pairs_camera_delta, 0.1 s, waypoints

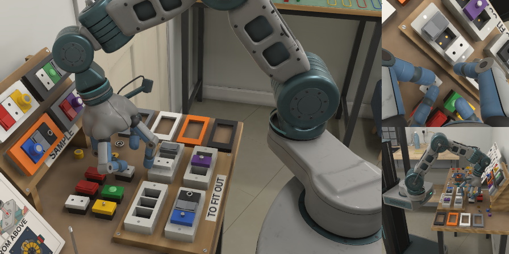R -120 75 839, 33 81 48, -23 56 -79, 48, tips 0 -33 129, 32 0 157, 0 34 127, -29 0 157. Base. Camera 1453, 0 -81 -58

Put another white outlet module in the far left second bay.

position x=+0 y=-9 z=-1 rotation rx=+0.1 ry=+0.3 rz=-0.2 grip=-1 thumb thumb_x=+0 thumb_y=+0 thumb_z=+0 index index_x=+0 index_y=+0 index_z=+0 middle middle_x=+0 middle_y=-1 middle_z=+0 ring ring_x=-16 ring_y=+0 ring_z=+4 | base forward=+0 left=+0 turn_left=+0.0
